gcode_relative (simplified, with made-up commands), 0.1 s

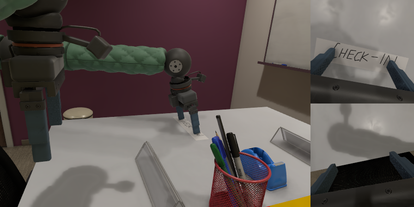R 768 -165 143, 0 0 -100, 0 -100 0, 110. L 1142 111 15, 27 0 -96, 1 -100 0, 110. Camera 837 -503 295, 28 91 -31, 96 -28 4

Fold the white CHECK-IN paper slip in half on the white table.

T1 G91 G1 X-0.1 Y-0.2 Z0.0
T2 G91 G1 X-10.0 Y-0.5 Z-0.1 A0.1 B2.7 C0.0 S110.0
